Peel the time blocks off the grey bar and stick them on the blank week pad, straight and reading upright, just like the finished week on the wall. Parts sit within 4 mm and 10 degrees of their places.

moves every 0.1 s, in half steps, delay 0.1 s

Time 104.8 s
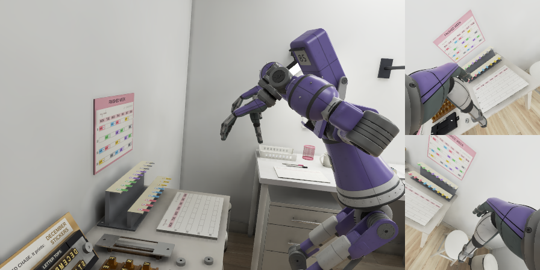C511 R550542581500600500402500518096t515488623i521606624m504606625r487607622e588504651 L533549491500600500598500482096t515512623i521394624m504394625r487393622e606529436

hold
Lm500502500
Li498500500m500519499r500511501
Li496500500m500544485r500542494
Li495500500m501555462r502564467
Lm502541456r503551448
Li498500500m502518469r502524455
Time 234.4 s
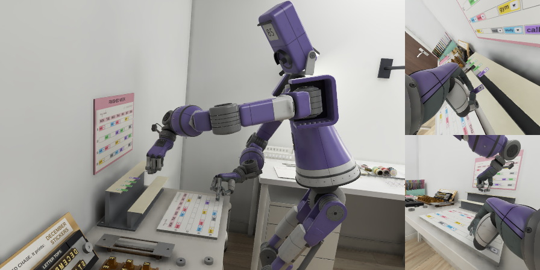C511 R521619528469572438414451487000t521544580i518548625m506543574r490540566e575585634 L461596515498600494538507592000t518466606i519444608m507456569r490459561e518534484

L612542500499568497500e552504415
L612550500498570496500e553508424
L610554504498570496500e554510434
R500502500 L605558505499570497500e555512440
L600558505499570497500e554508446
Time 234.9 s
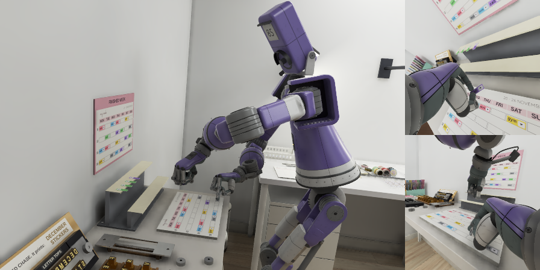C511 R521619528469572438414451487000t521544580i518548625m506543574r490540566e575585634 L491608515495600494587507549000t518466606i519444608m507456568r490459561e534535460

L594558503499568497500
L584552504499566497500
R500502500 L572546501499556497500
L558538498501544498500
L543530495501528498500
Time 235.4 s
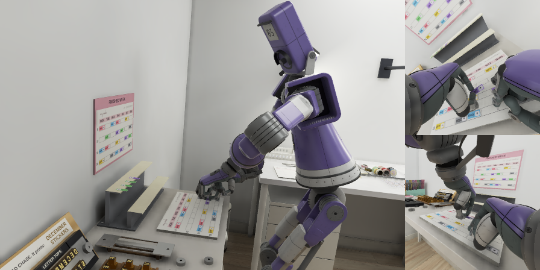C511 R521620528469572438414451487000t521544580i518548625m506543574r490540566e575586634 L513621516494600495600505496000t518466606i519444608m507456568r490459561e546537450

L527520498500512500500
L514510499500504500500
hold
hold
R499500497 L500502500
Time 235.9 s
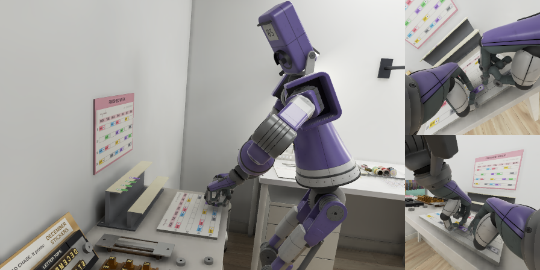C511 R521620528469572438414451487000t521544580i518548625m506543574r490540566e575586633 L518624516494600496599505486000t518466606i519444608m507456568r490459561e548538449

R499504486 L500504500
R497508475e489504475 L500508500
R498512473 L500512500
R497514482 L500514500500502500500
R499518490 L499512502e492502505
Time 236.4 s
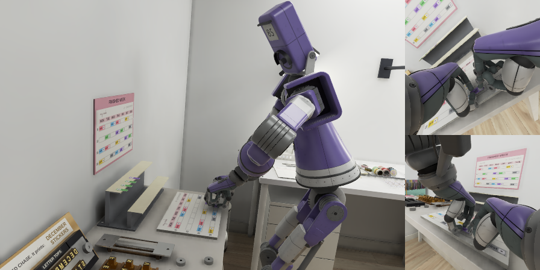C511 R521621524469572438414451487000t521544580i518548625m506543574r490540566e574586630 L518626515494600496599505486000t518466606i519444608m507456568r490459561e547539450

R498518499 L502508501e492500505
R501518503 L500504500
R500520504
R501516503
hold
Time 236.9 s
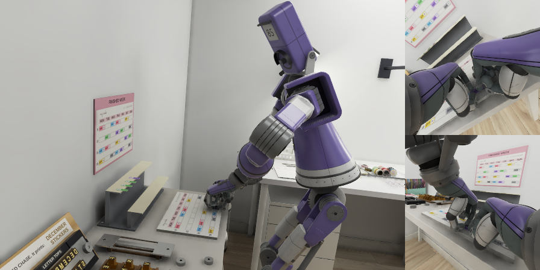C511 R521625523468571437414450487000t521544580i518549625m506543574r490540566e576588628 L518628516494600496599505485000t518465606i519444608m507456568r490459561e546539451

Ri500498499
hold
Lt500499500i500502499
Ri499497499 Lt500499500i500501500
Lt500501500i500499500
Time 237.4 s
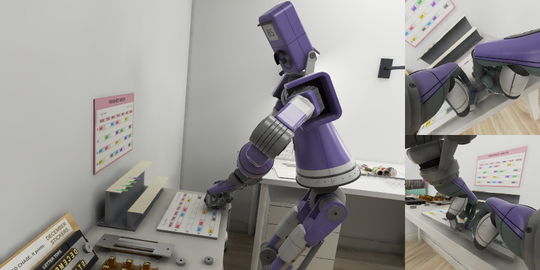C511 R521625523468571437414450487000t521544580i517550625m506543574r490540566e576588628 L518628516494600496599505485000t518465606i519444608m507456568r490459561e546539451

Ri500496499 Lt500502500
Lt500503500i500498500
Ri500496498 Lt500503500i499497500
Ri500495498 Lt500506502i499492500m500500501r500500501
Ri500496499 Lt500504501i499492500m500500502r500501503
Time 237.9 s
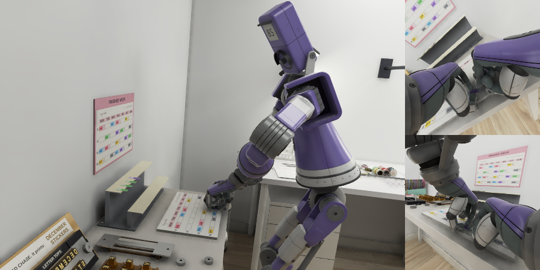C511 R521625523468571437414450487000t521544580i517548625m506543574r490540566e576588628 L518628516494600496599505485004t518468606i518442608m507456568r490459561e546539451

Ri500498499 Lt500502500r500501504
Ri500498499 Li500498500m500500504
Ri500496499 Lr500500502
Ri500498499 L503498499m499500503
Ri500497499 L507496500r500500501
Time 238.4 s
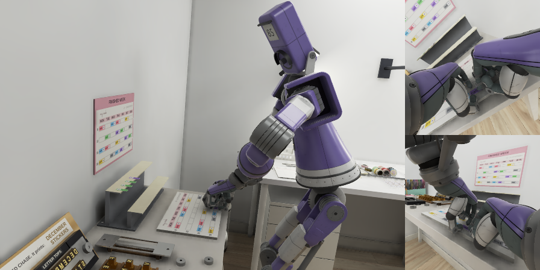C511 R521625523468571437414450487000t521544580i517549625m506543574r490540566e576588628 L518628516494600496599505485010t518471606i518435608m507456573r490460565e546539450

Ri500496499 L505488499
R501512503i500498499 L499482497
R500498504i501494498 L480476490500492500500
R500486504 L458476484500480500500
R496482502i500496499 L428462480502460501500
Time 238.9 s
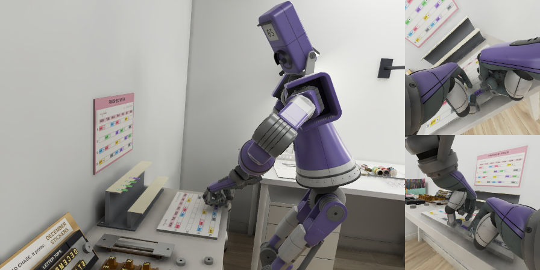C511 R521624524469572438414451487000t521544580i518545624m506543574r490540566e576587629 L516623514494600496599505491010t518471606i518435608m506456574r490460566e547537449

R491484499i499500500 L407448479502444501500e467482520
R483488497i499502501 L395438483502434501500e450480533
R477492495i499503501 L394436490502430501500e441484544
R473494495 L391434495500428500500e436488555
R471492494 L390434496499426502500e433488564
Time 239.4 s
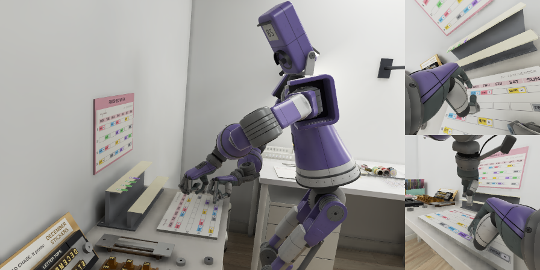C511 R517621523469572438414451487000t521544580i517547624m506543574r490540566e572586628 L490608510496600495589506546010t518471606i518435608m506456574r490460566e536533457

R468492495 L387440497499426502500e435490573
R468498495 L384448495501424503500e436494583
R466496494 L382458494502426501500e440496592
R468498495 L386472492502430501500e443502601
R470498496 L396488491501438503500e451508604
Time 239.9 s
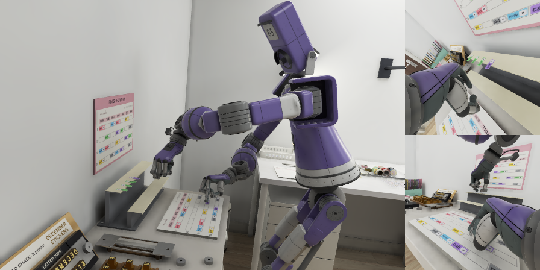C511 R508619521469572438414451487000t521544580i517547624m506543574r490540566e567584625 L461596508499600495542505591010t518471606i518435608m506456574r490460566e520531478

R470498496 L408502489499446502500e460512609
R473500495 L435514488499462502500e474514589
R475498494 L459518491499478502500e487512564
R484502495 L480522495
R490502497 L489520498
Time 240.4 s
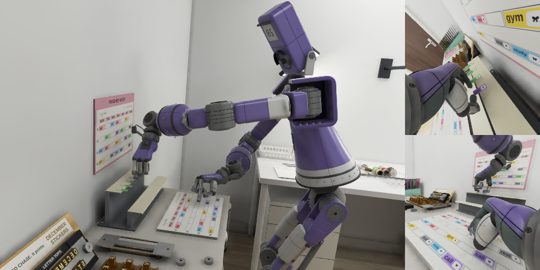C511 R502619520469572438414451487000t521544580i517547624m506543574r490540566e564583623 L446598506500600495513504599010t518471606i518435608m506456574r490460566e514534498

R494502499
L500506500499500502500
L501502498
hold
Li500501500
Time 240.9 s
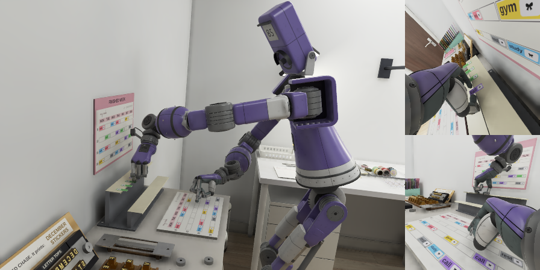C511 R501620520469572438414451487000t521544580i517547624m506543574r490540566e563583622 L446600506499600495513505599010t518471606i518435608m506456574r490460566e514535499

hold
hold
L501502498
Li499500500
hold
hold
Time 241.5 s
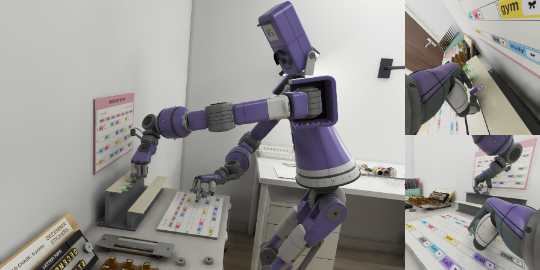C511 R501620520469572438414451487000t521544580i517547624m506543574r490540566e563583622 L446600506499600495514505599010t518471606i518436608m506456574r490460566e514535499

Lt500495500i501505500
hold
hold
Lt500502500i500505500
Li500505500
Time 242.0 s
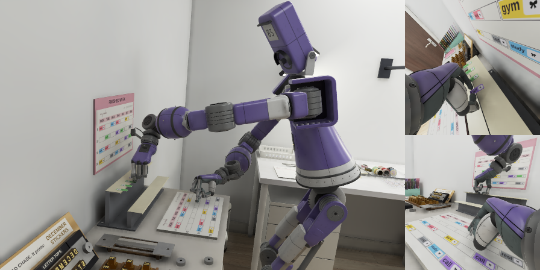C511 R501620520469572438414451487000t521544580i517547624m506543574r490540566e563583622 L446600506499600495513505599005t518467606i518440608m506456574r490460566e514535499

R500500500 Li500505500
Li501505500
Lt500499500i500501499
Lt500497499i500502498m500500499r500500498
Lm500500497r500500497
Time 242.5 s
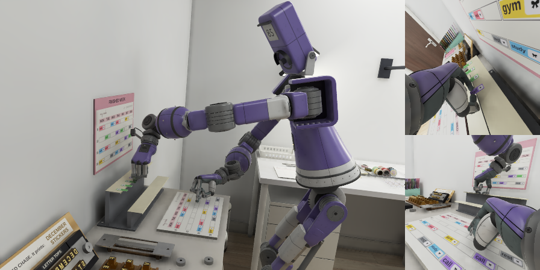C511 R501620520469572438414451487000t521544580i517547624m506543574r490540566e563583622 L446600506499600495513505599004t518469606i519444608m506456574r490460566e514535499

L499500502i500502499
L499494502m500500497r500500497
L504488500500504500500m500500497r500499498
L515480498500512500500t500499500r500499498
R500498500 L534480495500524500500i500502500
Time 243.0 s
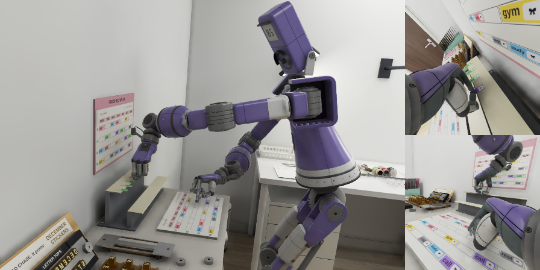C511 R501620520469572438414451487000t521544580i517547624m506543574r490540566e563583622 L447598506499600495517505598002t518467606i519445607m506456569r490459561e514534495

L558488493500538500500
L577500493498552499500t500498499
L591516497498566499500i500502499e550486390
R500498500 L595534501499572497500
L595550506498578496500
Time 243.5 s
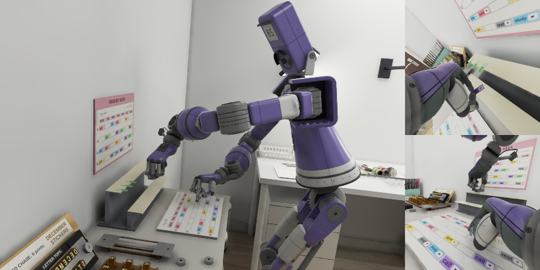C511 R501619520469572438414451487000t521544580i517547624m506543574r490540566e563583622 L466599505496600494560507579000t518466606i519445608m506456568r490459561e525531469

R500500500 L591560508498578496500
L585566510499580497500
R500502500 L576568509499578497500e557506445
L573568507499578497500e555504452
L564560506499572497500e551504458
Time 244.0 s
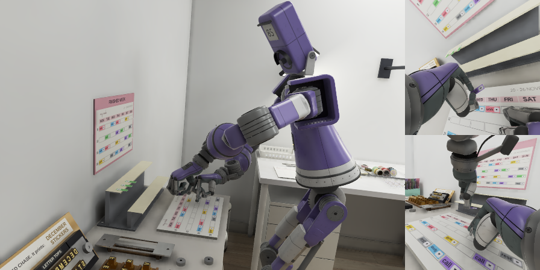C511 R501619520469572438414451487000t521544580i517547624m506543574r490540566e563582622 L487615507495600495597507522000t518466606i519445608m506456568r490459561e540533454

R500502500 L557552502499562497500e543502468
L548540499501548498500
L533526496501528498500
L521516496
L509506501500502500500
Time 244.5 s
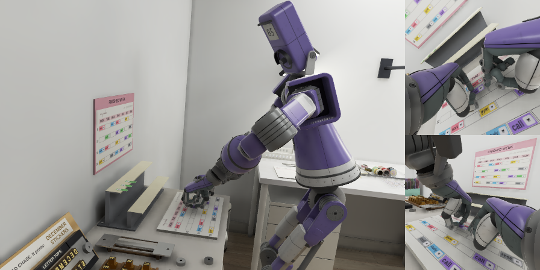C511 R501620520469572438414451487000t521544580i517547624m506543574r490540566e564582622 L497624507494600496599505486000t518466606i519445608m506456568r490459561e547534448

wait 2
L498500499
R499502497 L498502499
R499504486 L497504501
R499508474e492502474 L499508502
R497512475 L499510502
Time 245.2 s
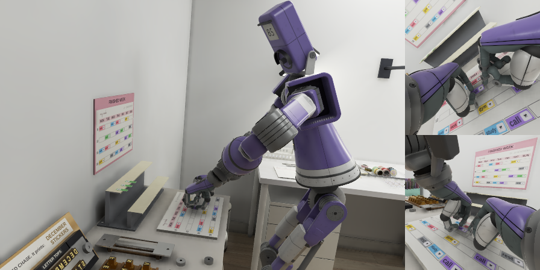C511 R501620518469572438414451487000t521544580i517547624m506543574r490540566e563583619 L498625507494600496599505486000t518466606i519445608m506456568r490459561e547534449

R497516482 L499512502500502500500
R500518493 L499510502
R501518498 L500508500
R500520504
R500520504
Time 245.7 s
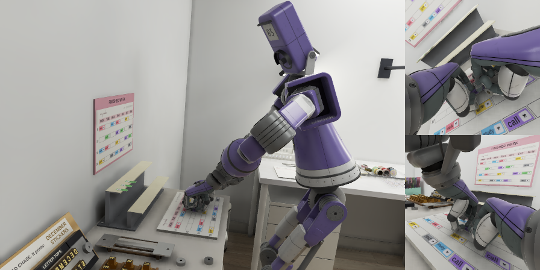C511 R501624515469572438414451487000t521544580i517547624m506543574r490540566e564584616 L497627508494600496599505486000t518466606i519445608m506456568r490459561e546535449

R501516503i500501500 L500500500
hold
Ri500501500
Ri499502501
Lt500499500
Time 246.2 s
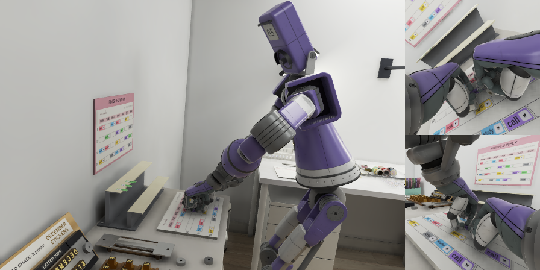C511 R501625515468571437414450487000t521544580i518547624m506543574r490540566e565585615 L497627508494600496599505486000t517466606i519445608m506456568r490459561e546535449

Lt500499500i500501500
Ri500501500 Lt500501500i500499500
Lt500502500i500498500
L498502499t500504501i500497500
R499514502 Lt500504501i499497500
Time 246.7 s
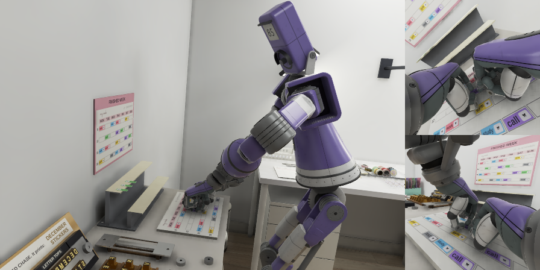C511 R501625515468571437414450487000t521544580i517548624m506543574r490540566e565585615 L498628508494600496599505486001t517466606i519444608m506456568r490459561e546536449

Lt500507502i499492500m500500501r500500501
Lt500505500m500500502r500501503
Ri499501500 Lm500501503r500501504
Lm500501503
Ri499502500 L500500500m500500504r500500502
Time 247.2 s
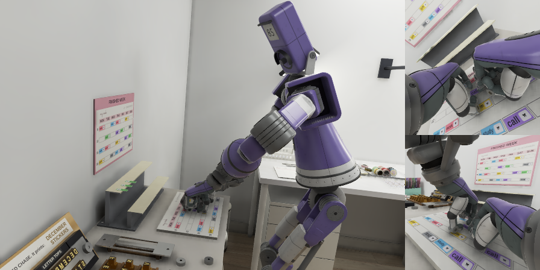C511 R501625515468571437414450487000t521544580i517548624m506543574r490540566e565585615 L497628508494600496599505486012t517473606i518436608m506457570r490460564e546536449

L504498498
L507496497t500499500r500500501
L507488497t500498500
R498510503 L498482496500498500500t500498500
R500498504i499502500 L477476491502486501500
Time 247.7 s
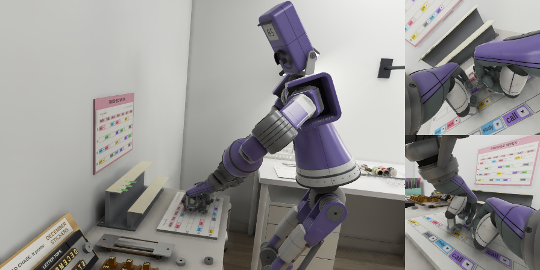C511 R501625515468571437414450487000t521544580i517548624m506543574r490540566e565585615 L499626507494600496599505486011t517472606i518435608m506457574r490460566e548534448

R500486507i499502500 L457472483502472501500t500499500
R503480514i499503500 L434456478502450501500e471486517
R508482521i500502500 L420440477502434501500e454482530
R516488540i500501500 L413426482502422501500e447486538
R520492552 L416424484500418500500e440490548
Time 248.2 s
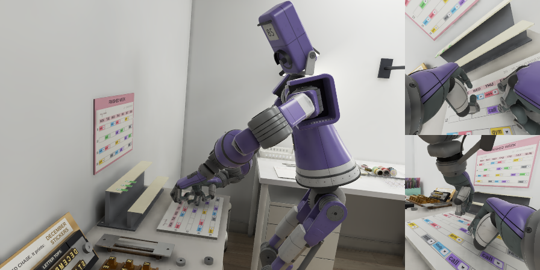C511 R502621519469572438414451487000t521544580i517547624m506543574r490540566e565583622 L484615502495600496597506525010t517471606i518435608m506457574r490460566e540531453

R525492559i500501500 L414424488500414500500e432488562
R525496559i500501500 L410428490499416502500
R525496562e523488563 L401438489501414503500
R525498562i500501500e523486558 L401456489502418501500
R523498558 L408478489502426501500
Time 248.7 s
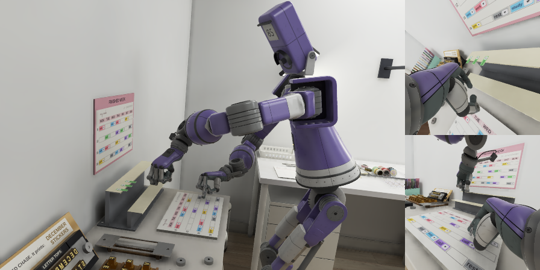C511 R508620534469572438414451487000t521544580i518545624m506543574r490540566e570581638 L461597499498600495554506584010t517471606i518435608m506457574r490460566e523529472

R523500554i500501500 L417496490499438502500
R523498551 L438512490499454502500
R521498550 L458520496499472502500
R516502540i500501500e521488534 L478522498499486502500
R512504526 L491518499
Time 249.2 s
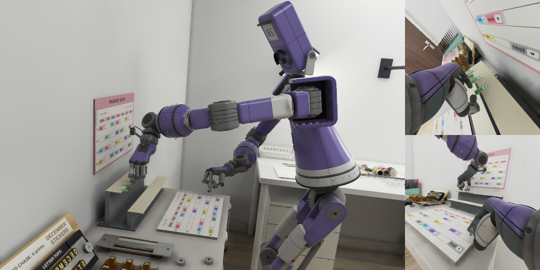C511 R513619547469572438414451487000t521544580i518545624m506543574r490540566e577579647 L446597497500600495516505599010t517471606i518435608m506457574r490460566e515533491

R506502513i499503501 L497512498
hold
Ri499502501
hold
Ri500501501
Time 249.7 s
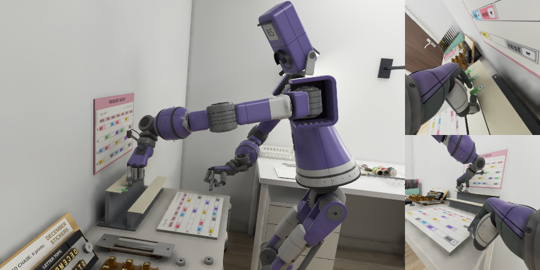C511 R515620550469572438414451487000t521544580i517547624m506543574r490540566e579578650 L444600497499600495514505599010t517471606i518436608m506457574r490460566e515534494

L500502500
Lt500496500i500504500
Lt500495500i500505500
hold
L500502500t500502500i501505500
Li501505500
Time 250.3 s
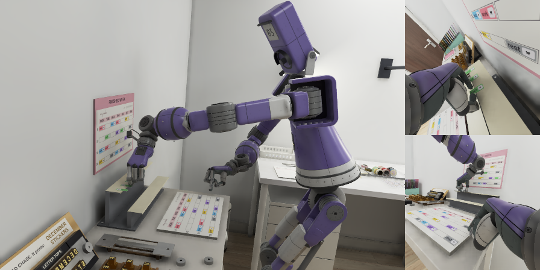C511 R515620550469572438414451487000t521544580i518547624m506543574r490540566e579578650 L444600497499600495514505599005t517467607i518439608m506457574r490460566e515534494

Li501505500
Li500505500
Lt500499499i500501499
Lt500497499i500502498m500500498r500500499
Lm500500497r500500497
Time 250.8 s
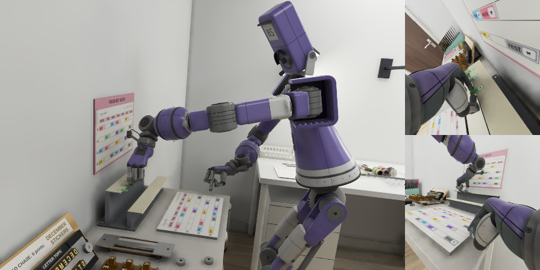C511 R515620550469572438414451487000t521544580i518547624m506543574r490540566e579578650 L444600497499600495514505599004t517470606i519444608m506457574r490460566e515534494

L500500500m500500497
L500496500m500500497r500500497
L503488499500502500500r500499498
L513482498500506500500i500503500m500500498r500499498
L531480503500514500500t500499500
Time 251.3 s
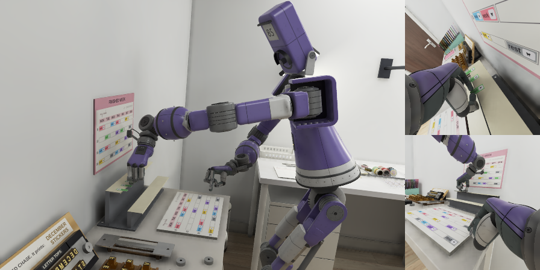C511 R515620550469572438414451487000t521544580i518547624m506543574r490540566e579578650 L445598497499600495515505599002t517467606i519445607m506457570r490459562e515533491

L559484507500526500500t500498500e526480418
R500498500 L583494518498540499500e536482405
L598512531498550499500t500498499i500502499e540492414
L603528546499558497500e540502431
L595536555499560497500e532506451
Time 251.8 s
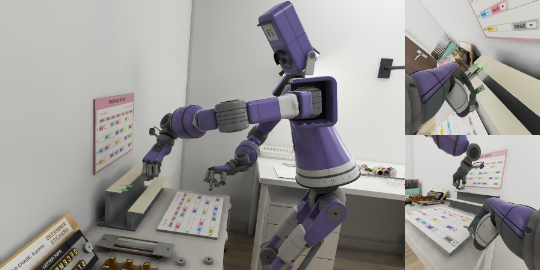C511 R515619550469572438414451487000t521544580i518547624m506543574r490540566e579578650 L460597500498600494540507591000t517466607i519445608m506457569r490459561e522530474

R500500500 L594544562499564497500e525512466
L587548565499562497500
L582548566499562497500
L582554569499564497500
R500502500 L579550567499562497500e506522501
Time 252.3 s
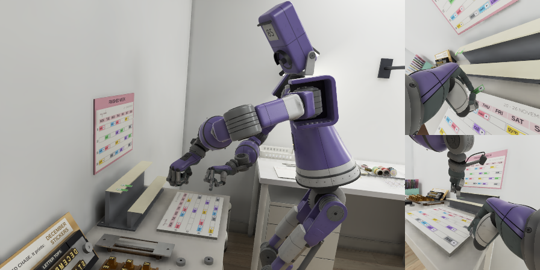C511 R515619550469572438414451487000t521544580i518547624m506543574r490540566e579578651 L483607516496600494582507557000t517466606i519445608m506457569r490459561e528534466

L577550566499562497500e501520505
L570544559499560497500e501518505
R500502500 L565542551499556497500e502520504
L558534542500550500500e504518505
L552530534500538500500e501516505
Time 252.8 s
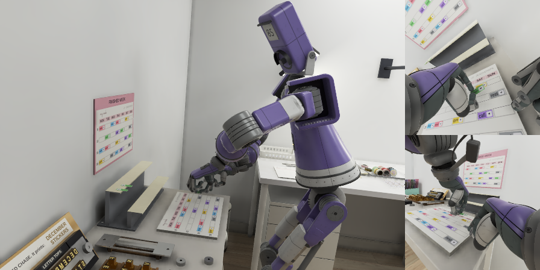C511 R515619550469572438414451487000t521544580i518547624m506543574r490540566e579578650 L503620533495600495600506502000t517466606i519445608m506457569r490459561e529540468

L541522525501524498500
L527514517501512498500
L515508509
hold
L503502499
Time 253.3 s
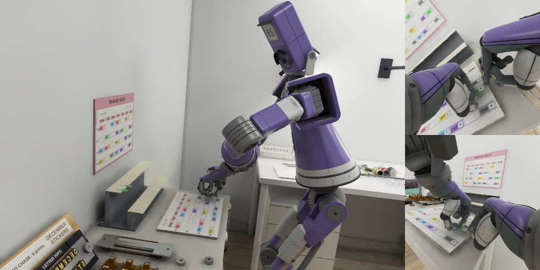C511 R515620550469572438414451487000t521544580i518547624m506543574r490540566e579578650 L511624538494600496599505486000t517466606i519445608m506457569r490459561e529543469

hold
hold
R498504487 L497502501
R497510475 L496506502
R496514472 L497510501
R498516480 L499512502500502500500
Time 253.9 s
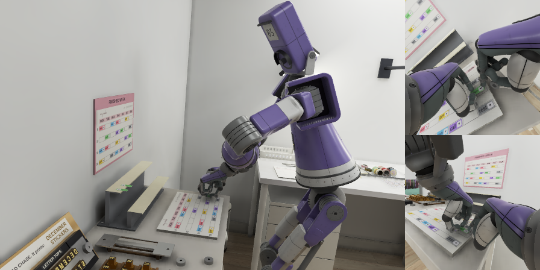C511 R515621547469572438414451487000t521544580i518547624m506543574r490540566e578580647 L511626538494600496599505486000t517466606i519445608m506457569r490459561e529544470

R498518492 L500510500
R500518500 L500508500
R501520503
R501520503e503504495
R501518503i499501500
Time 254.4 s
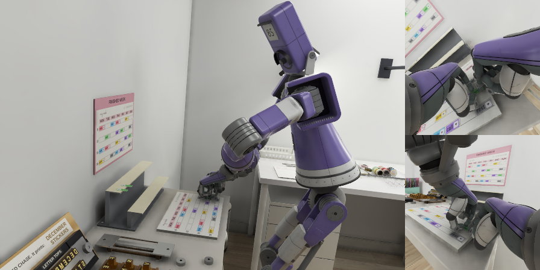C511 R514625545469571437414451487000t521544580i518547624m506543574r490540566e579582645 L511628538494600496599505486000t517466606i519445608m506457569r490459561e529545470

Ri499501500 Lt501498499i501504498
Ri499502501
Ri499503501
Ri499502501
Ri499500500 Lt500500499i500500499m500500501r500500501
